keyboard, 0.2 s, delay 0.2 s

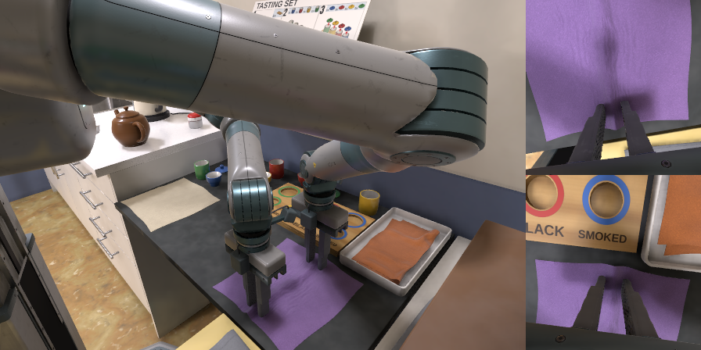R 109 538 583, 0 100 0, 67 0 -74, 26. L -35 538 456, 0 100 0, 66 0 -75, 26. Base. Camera 1331, -2 45 89, 100 4 0

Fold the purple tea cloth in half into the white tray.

R> d1 r1 x5 L> x5
